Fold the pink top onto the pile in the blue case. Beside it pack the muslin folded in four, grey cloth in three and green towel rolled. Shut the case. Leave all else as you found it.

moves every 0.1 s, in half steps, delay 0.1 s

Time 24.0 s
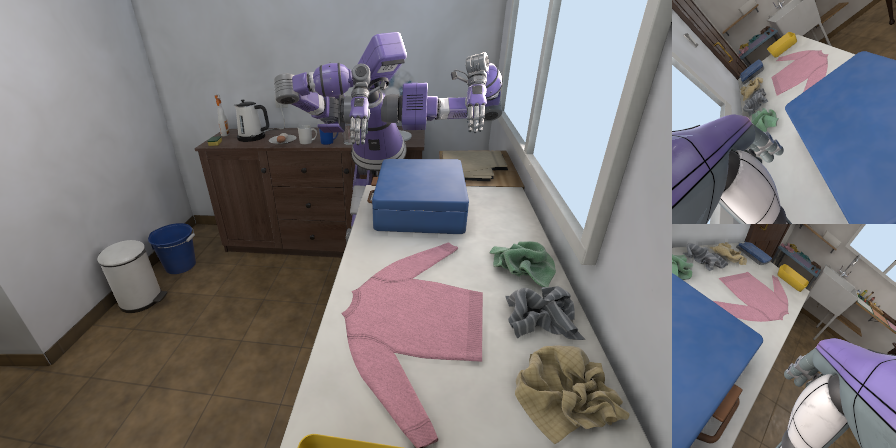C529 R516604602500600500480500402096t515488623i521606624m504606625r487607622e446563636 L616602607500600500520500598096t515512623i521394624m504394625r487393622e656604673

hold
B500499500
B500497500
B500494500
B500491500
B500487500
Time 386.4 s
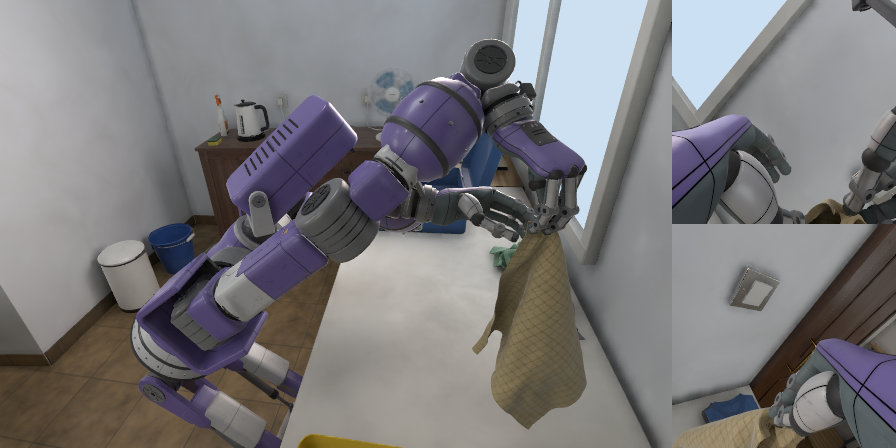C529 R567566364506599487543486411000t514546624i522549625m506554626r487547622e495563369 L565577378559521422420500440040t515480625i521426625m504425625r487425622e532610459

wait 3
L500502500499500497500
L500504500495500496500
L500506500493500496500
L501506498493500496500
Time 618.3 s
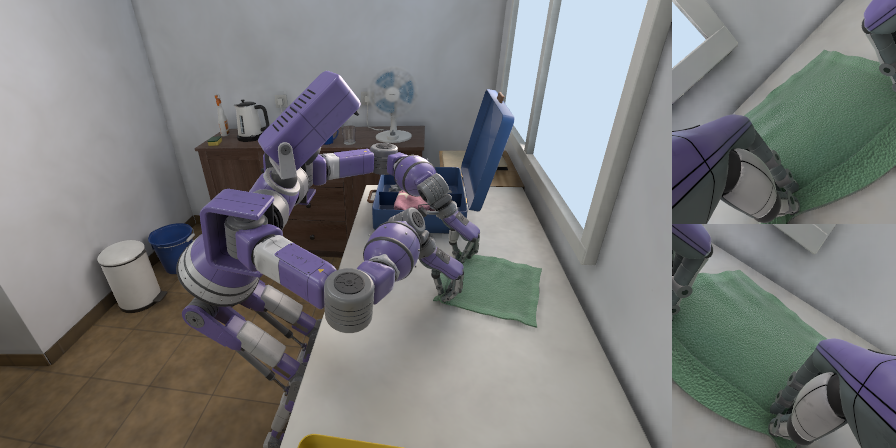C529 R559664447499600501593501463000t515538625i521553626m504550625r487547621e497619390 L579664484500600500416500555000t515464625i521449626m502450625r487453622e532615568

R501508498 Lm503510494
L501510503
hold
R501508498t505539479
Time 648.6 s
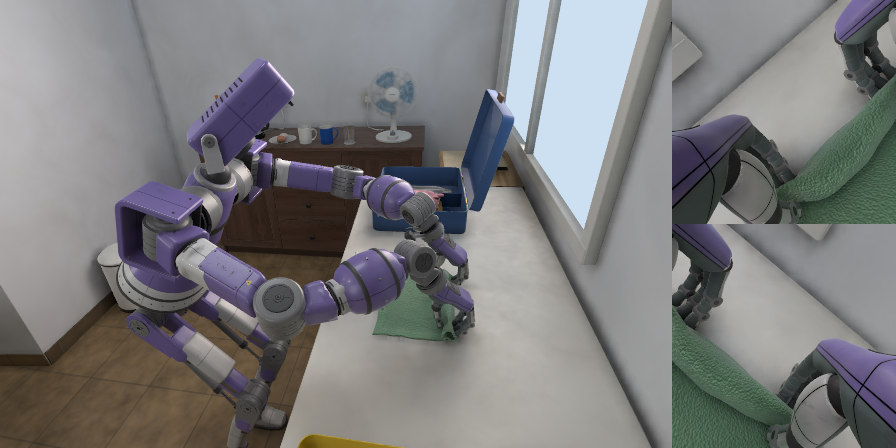C529 R553664418491600502600509497016t515532624i521562625m504563625r487561622e464619387 L561664456491600502408491538015t515469624i521439625m504438625r487439622e498616525

R496500501t501513495i500492497r500497500 L495500503t502489496i500507498m500503499
R495498503t500508497i499494498m500497499 L494500500500500500500t502492498i500506499m500502500r500502500
R491498501499500497500t499504499i499496500m500498500 L493500502499500496500t501496499i500504499m500501500r500502500
R491498501500500494500t499502500i500497500r500498500 L491500501499500496500t501498500i500504499r500503499
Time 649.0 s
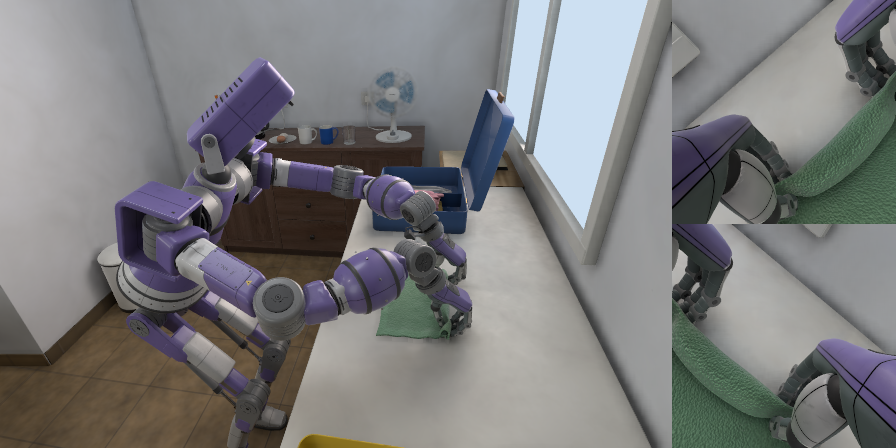C529 R552664418490599502599510497007t516537622i521559624m504559624r487556622e464619386 L560664456490600503408490538007t515464623i521442625m504442624r487444622e498616526

R493500502500500494500t499501500i500498500 L493498502497500495500t501498500i500503499m500501500
Rt499501500r500498500 Lt500499500
R499500502t499500500m501499500 Lt500499500i500502500
Rt499500500i500499500 L500500500t501500500r500501500
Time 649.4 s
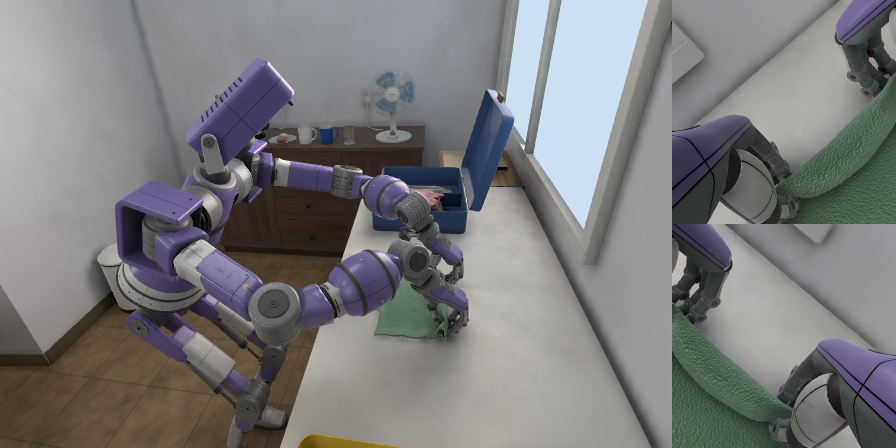C529 R551664419493600502600507497009t516535624i521559625m504559625r487554622e462620385 L559664457493600501408493538009t515465624i521442625m504442625r487446621e498617528

Rt499500500m500499500
Lr500501500
Rt499500500r500499499 Lt500499500
hold
Rt500504499i500498499m500498499 Lt500496499i500503499m500501500
Rt500510497i500495498m500497499 Lt501490497i499506498m500503499
Rt501515495i500492497m500495498 Lt501485495i499509497m500504499
Rt501515495i500492497 Lt502484495i499510497m500504499r500501500
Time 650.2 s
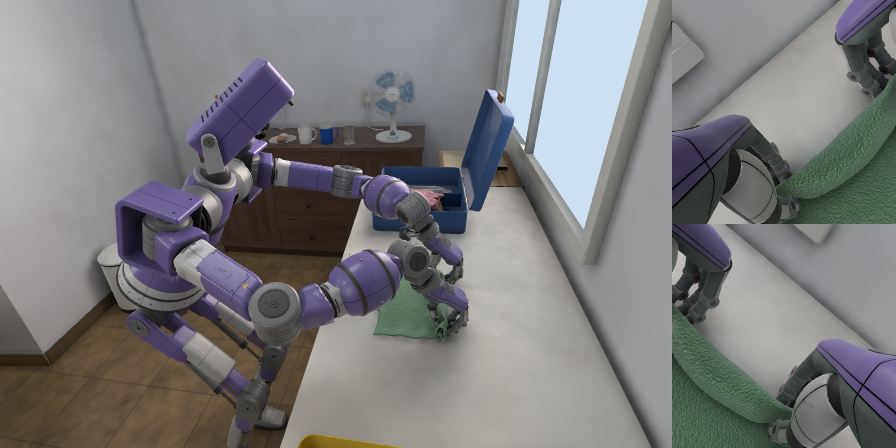C529 R551664419493600502600507497007t516535624i521557625m504558625r487553621e462620385 L559664457493600501408493538007t515465624i521443625m504443625r487447621e498617528

Rt501514495
Lm500504499
Lt502484494i500510496m500505498r500502500
hold
Ri499492497
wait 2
R494494498498500493500t501514495 L496494501500500494500
R490488497496502486500 L491488501498500487500
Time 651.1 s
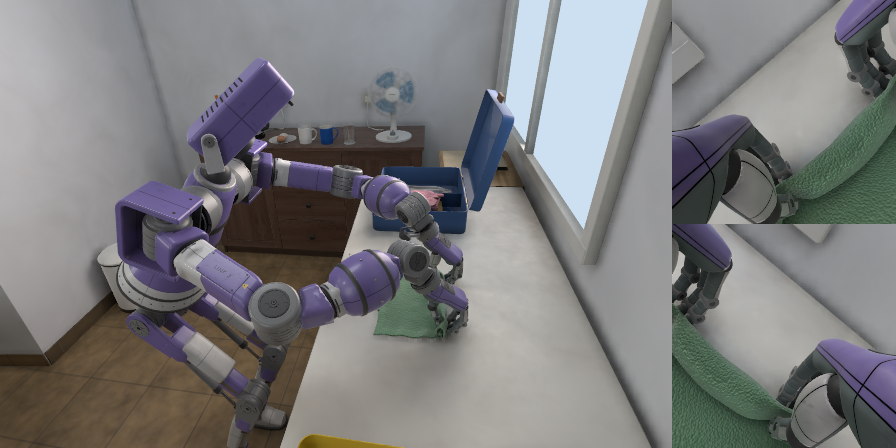C529 R551664419493600502600507497006t516537623i521557624m503557625r487553621e462620384 L559664457493600501408493538005t515464624i522444625m504444625r487449622e498617529

R490486497495502484500 L491486503498500485500
R492486500496500486500 L492486504498500487500
R494488498497500489500r500499500 L494486505497500489500t502484495
R494486498497500489500m501495498 L494486505497500489500
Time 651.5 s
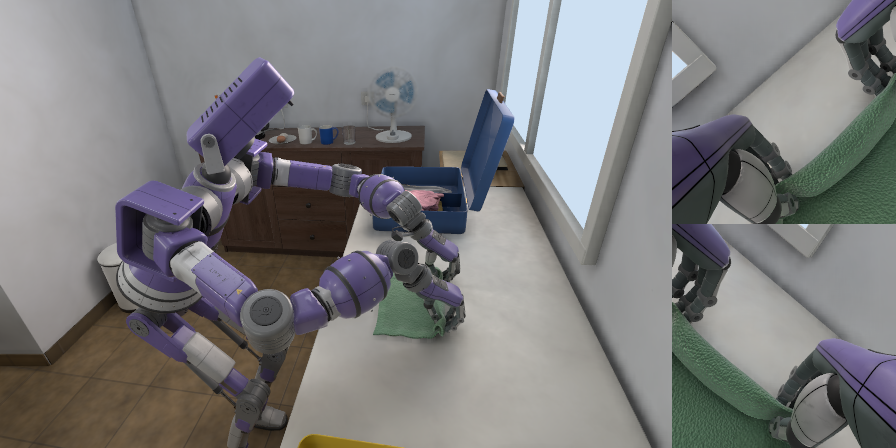C529 R549661418504600499600496496006t516537623i521557625m503558625r487553621e458621380 L558661457504600500407504538005t515464624i522443625m504444625r487449622e497618534

R492486498497500489500 L494486505497500489500i498511496
R492486500497500489500 L495488503497500489500m500505498
R494488498497500489500 L496488505497500489500
R494488498497500489500 L496488505497500489500i499513496m501506498r500501500
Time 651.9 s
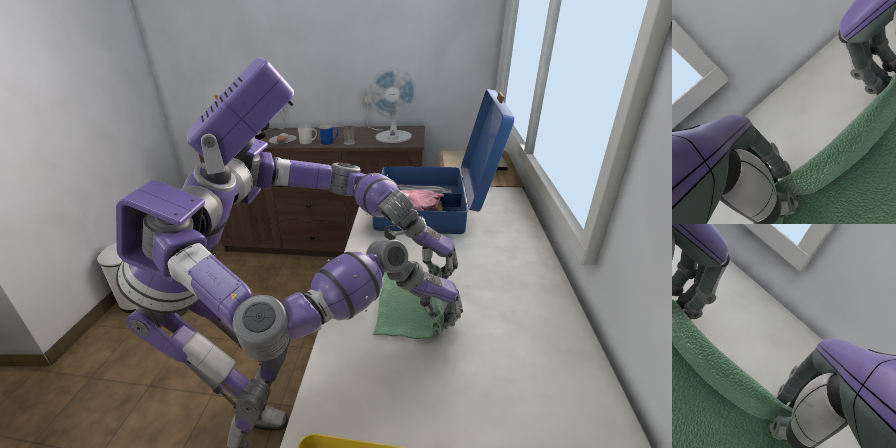C529 R548658418511599497599489496006t516537623i521557625m504558625r487553621e456622378 L557658457511599498408511538005t515463624i521442626m504444625r487449622e497618536

hold
R499498497 L499498502t502484494
Lm500506497r501502500
Li499513495
R499500497501500498500 L501500503501500498500
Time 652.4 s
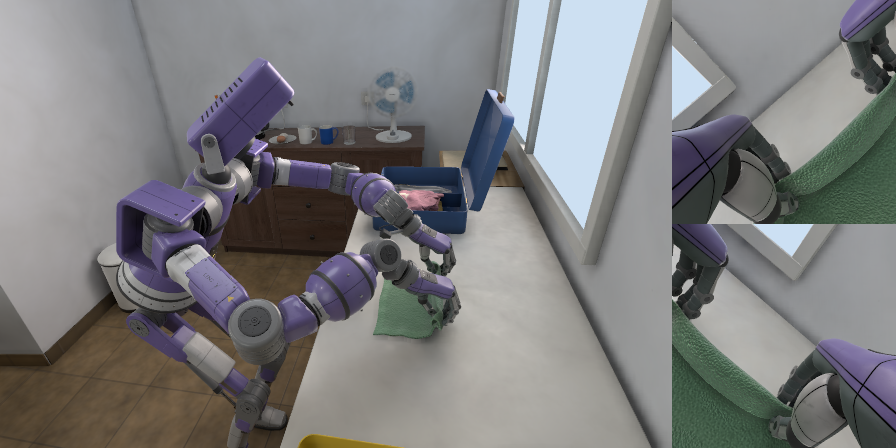C529 R548656418516599496599483497005t516537623i521558625m504558625r487553621e455622377 L556657458516599496409516538004t515463624i521443626m504444626r487450622e496619538

R497502497497500489500 L498502506500500487500
R493506496494502479500 L493506508496500478500
R488508498493502475500e472520481 L489508507496500474500e488518526
R485508500494500473500e470522482 L489506507494498471500e486520525
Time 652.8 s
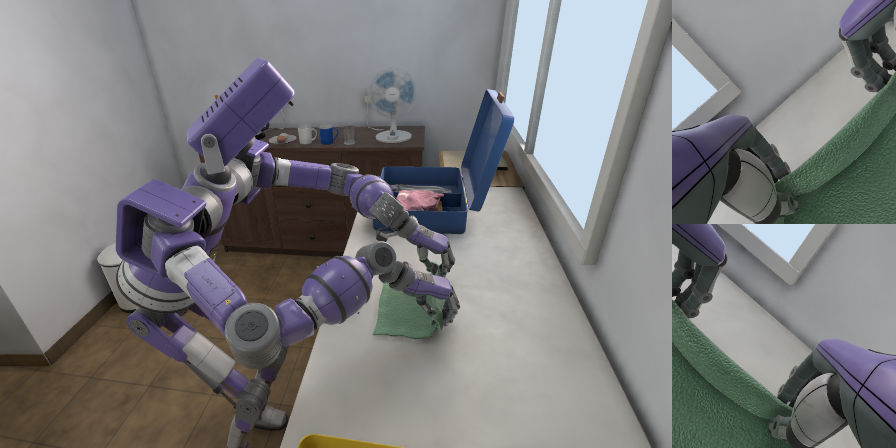C529 R547657418524597495597476497005t517538623i521558625m504558625r487553621e452624375 L556657458524597495411524538004t515463624i521443626m504444626r488451622e495620541

R488508498494500471500e469526486 L490508505494500471500
R488508498492500470500 L490508505494500471500
R487510500492500470500 L488508505494500471500
R487508500494502473500 L490508505494500473500
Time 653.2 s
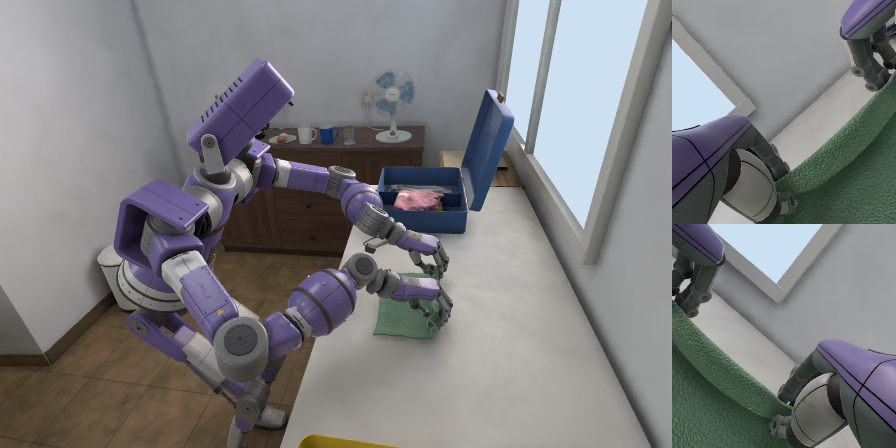C529 R545658419545589490589454499005t517538623i521558625m504558625r487553621e445631372 L554658458545589491419546536004t515462624i521442626m504444626r488450622e491627546

R489510501495502477500 L490512505495500475500
R492514500494500479500 L490514505496498478500
R492516500496500480500 L492516504496498480500
R490516499496500480500 L492516504496500480500
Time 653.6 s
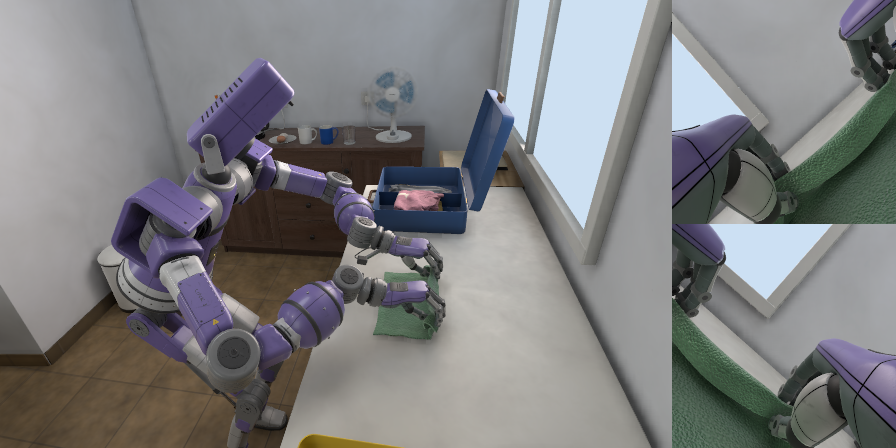C529 R544660419559580487580440501005t517538623i521558625m504558625r487553621e440638372 L552659459560579488427560534004t515462623i520442626m504444626r488450622e487633548

R490514499495502482500 L492516504497500482500e487520507
R490516499495502482500 L491514503497500482500e488518505
R496510499497500489500 L495508503
L499506502499500496500
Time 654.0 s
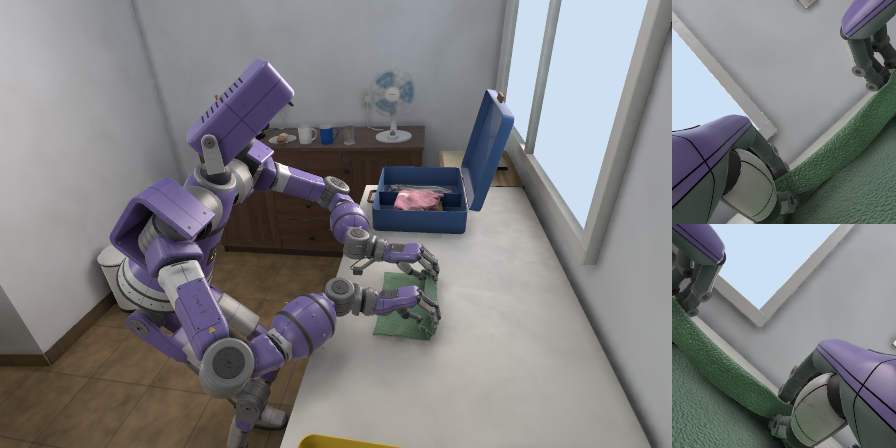C529 R542662419569571485572431502005t517539623i521558625m504558625r487553621e436643374 L551662459569571485436569532004t515462623i520442626m504444626r488450622e485637548

R501502498 L501502503
hold
hold
R496502499498502499500 L497500501501498498500
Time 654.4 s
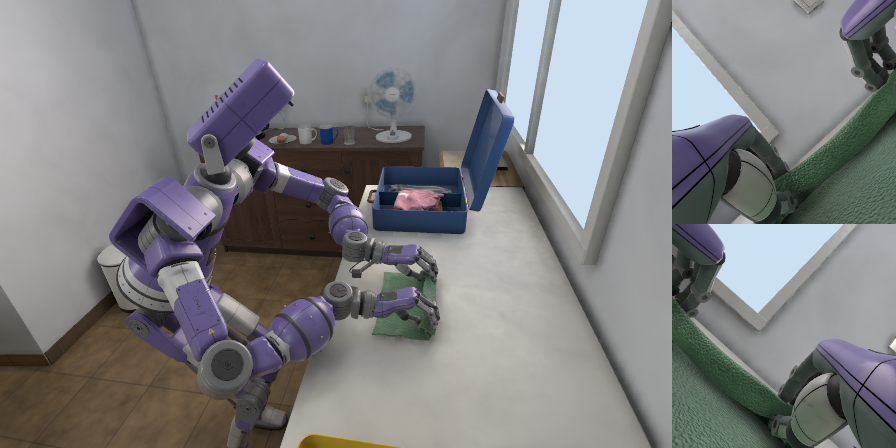C529 R542662419569570485571430502005t517539623i521558625m504558625r487553621e436643373 L550662459569570485436570532004t515462623i520442626m504444626r488450622e485637549

R492504500 L495500503499498497500
R489504501499502497500 L491502503
R491502501e497498497 L492502504
R492500500499500497500 L492502504501498498500
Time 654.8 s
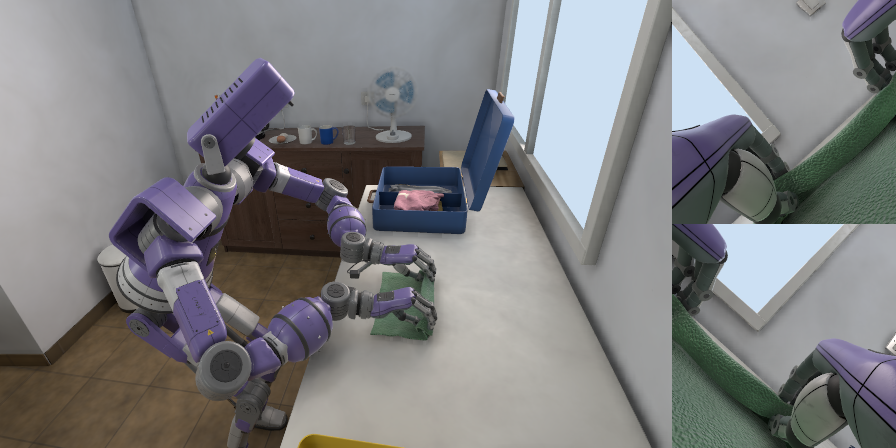C529 R540662420570569484571429502005t517539623i521558625m504558625r487553621e435643374 L549662460570570485437571531004t515462623i520442626m504444626r488450622e484638549

R494500500 L492500504
L495502503501500498500
R498502499 L499500502
hold
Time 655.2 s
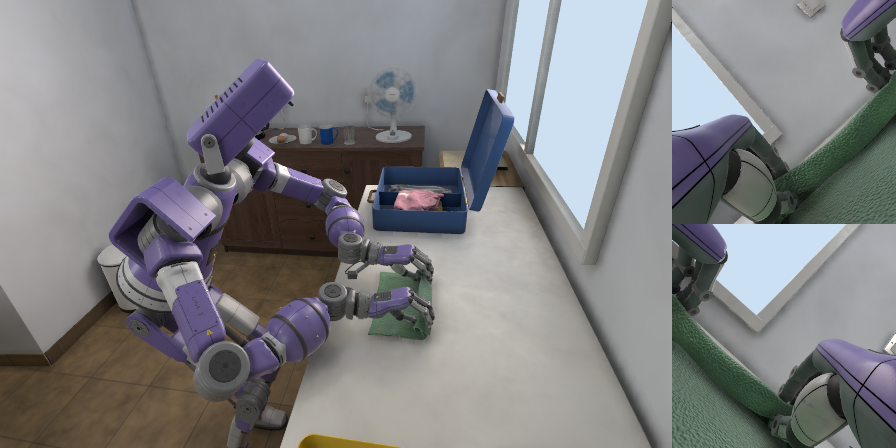C529 R539662420571569484570429503005t517539623i521558625m504558625r487553621e434643373 L548662460571569485438571531004t515462623i520442626m504444626r488450622e483638549

hold
R499496496504500514500i500490497m500495498 L500498500502500515500t501485495
R499494496508500530500t499506498i500495498m500499499r500504501 L500496500506500529500t501492497i500508497m500502498r499496500
R499494497510500537500t498494501i500504500m500506500r500509500 L500494500508500536500t500504500i501497499m500493499r499486501
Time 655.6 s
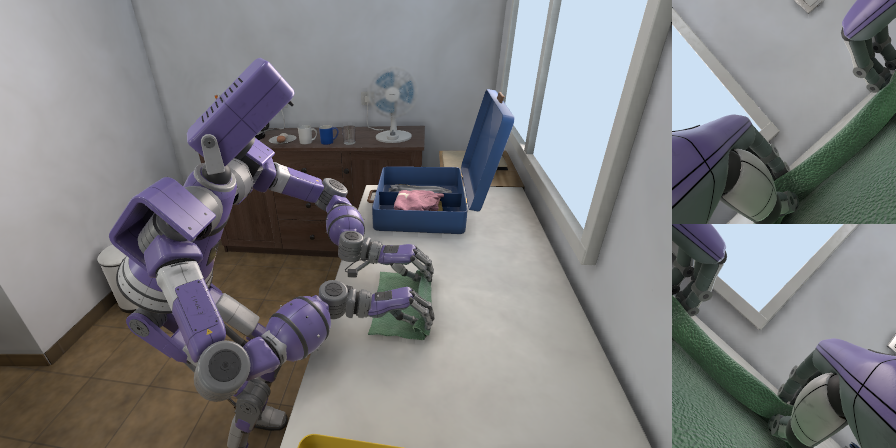C529 R539662420564576486576435501005t517538623i521558625m504558625r487554622e436640372 L547662460564575486431565532004t516462623i521442626m504443626r488449622e485636549

R498496499507500538500t498487501i500510500m500511500r501514500 L499498502507500538500t499513501i500490499m500488499r500483500e524460497
R500496500508500536500t498486501i500510500m500510500r501509499 L499498502508500536500t499514501i500489499m500488500r501488499
R499496502508500534500i500508500m500506500r500508500 L498496499508500534500t499511500i500491499m500493500r501492499
R497498503508500530500i500503500 L497498497506502529500t500508500i500497500
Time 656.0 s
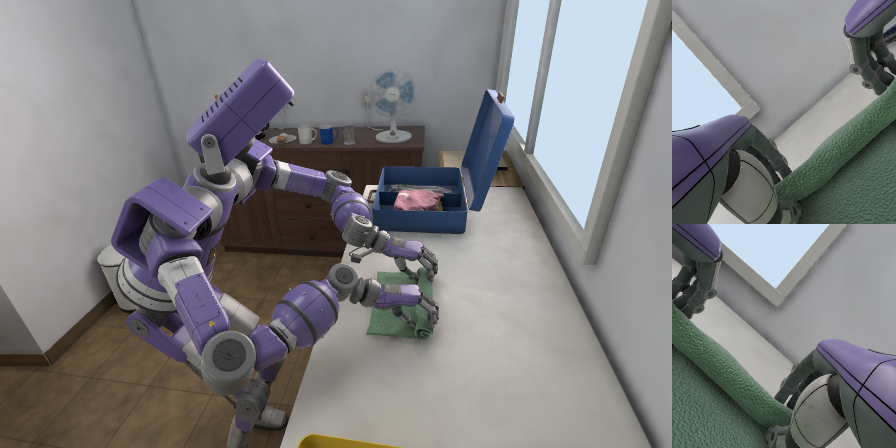C529 R538662420543590491590457498029t515525624i521569625m504569625r488567621e441633371 L546662460543590491417543535028t515474624i521431625m504430625r488433622e489629548

R495500503505500525500 L496500499505500525500
R495500503504500520500i500499500 L496500501504500520500
R496500501503500516500t500500501e513480498 L494498500503500518500t500501500r500501500
R494498500504500514500t500501500r500499500 L493498502503500516500t500493500i500502500m500501500r500505500
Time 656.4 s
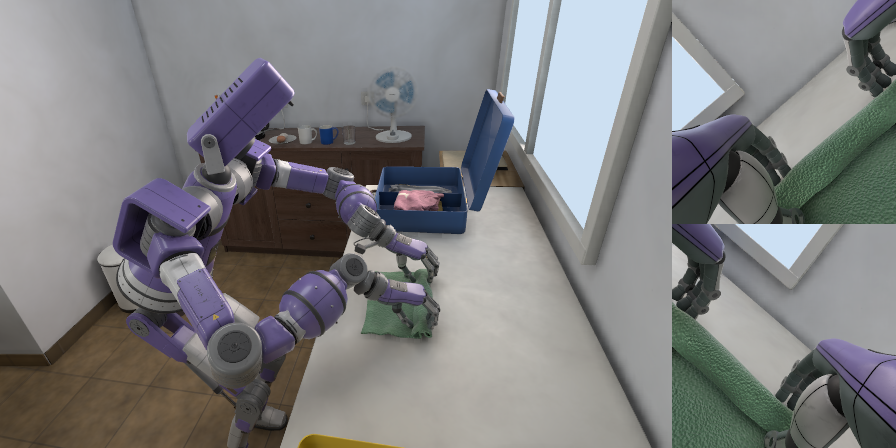C529 R536662420529596494596471497031t515524624i521569625m504570625r487569621e445630371 L545662460528596493411529536032t515478624i521430625m504430625r488430622e491626547

R493498502504500514500t500506499i500498500m500498500r500495500 L493500502504500514500t501486498i500506499m500503500
R493500502503500511500t501510498i500496499m500497499 L494500500503500511500t501481496i500509498m500505499
R493500502501500509500t500499500i500501500m500500501r500502500 L494500500501500509500t501489497r500503500
R496500501500500506500m500501500 Lt500498500i500503500m500503500r500503500
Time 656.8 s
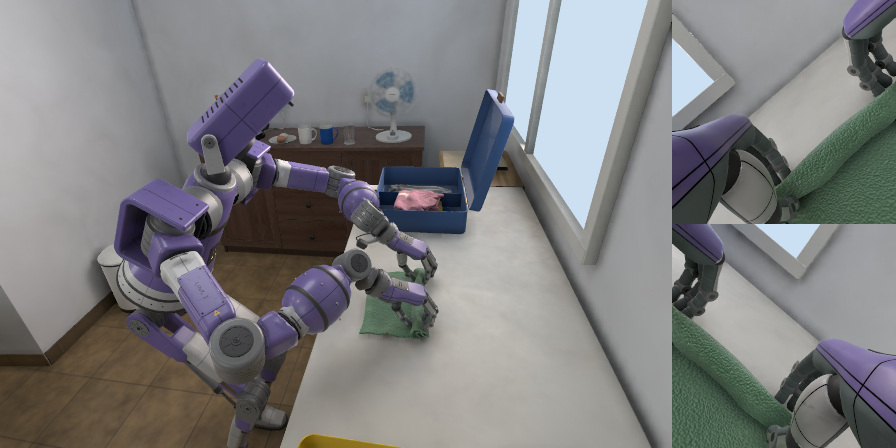C529 R534662421521598496598479496023t516530623i521567625m504568625r487566621e446628371 L543662461520598495409520537011t516462621i521438624m504434624r488436622e492625546

Ri500502501 Lt500503501i500500501r500503500
Lt500504501r500502500
Lt500503501r500503500
Lt500503501
Li500499500
Lt500502501
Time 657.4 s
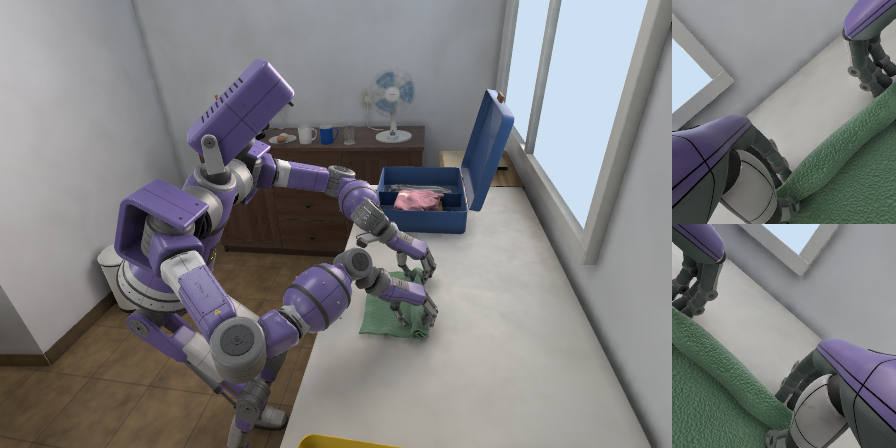C529 R534662421519598495598481496029t515525624i521569626m504569625r487570622e446627371 L543662461520598495409520537016t516467623i521437625m504436625r488441622e492624546

R499500502t500495500i500505499m500505500r500505500 L497500501
R495500503 L493500502502500501500t499505501i500496501m500496501r499495500
R491498503503498499500i500504500 L489500503t499509501i500492501m500492501r499488500
R489498503 L487498502t500511500i500491500m500491500r500488500
R489498503500500500500 L489498503t500508500r500490500
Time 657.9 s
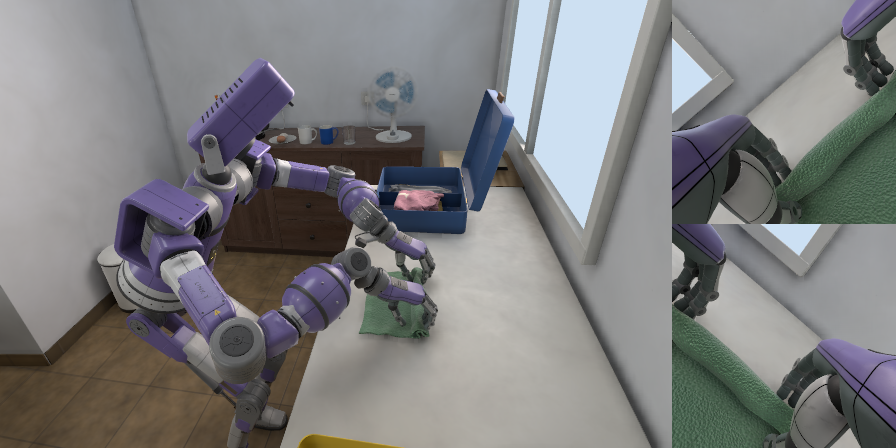C529 R533662421520598496598480497039t515520624i521574625m504574625r487574622e445628370 L541662461519598496409520537029t515474625i521431626m504430626r487432622e492625546

R489500503 L489498503
R489500503 L489500503e500494508
R487500502 L489500503i500499500
R489500503 L489498503
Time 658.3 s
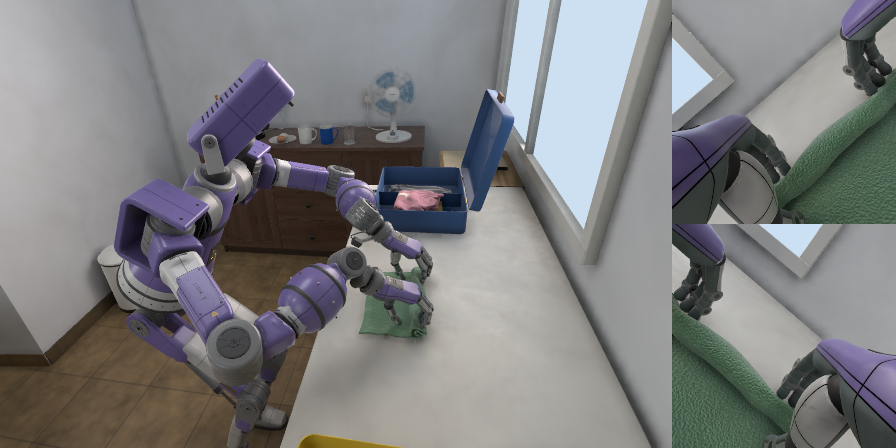C529 R530662422520598496598480496039t515520624i521574625m504574625r487575622e444628370 L539662462520598496409520537039t515480624i521426625m504426625r487425622e492624548

hold
hold
hold
hold
R500498500501500498500
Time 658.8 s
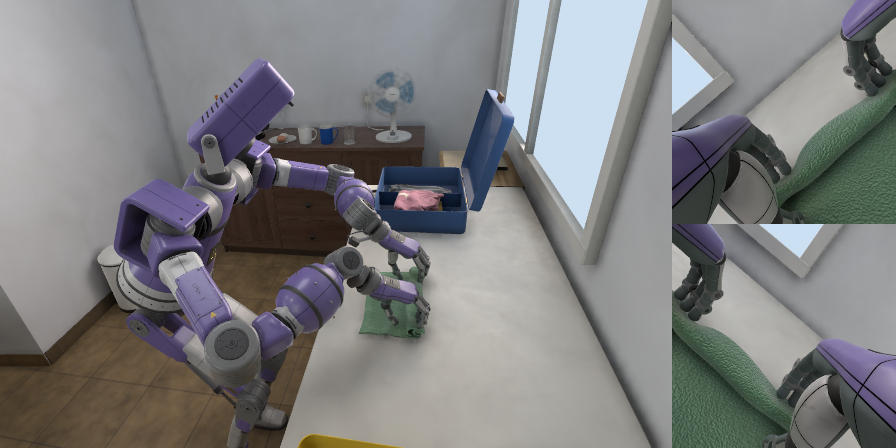C529 R529662422520598496598480496039t515520624i521574625m504574625r487575622e444628370 L538662462519598496409519537040t515481624i521426625m504426625r487425622e491624548

hold
R500500500
hold
R500500500500500506500 L502500501501502504500
R503498499503500518500 L504496499503502516500
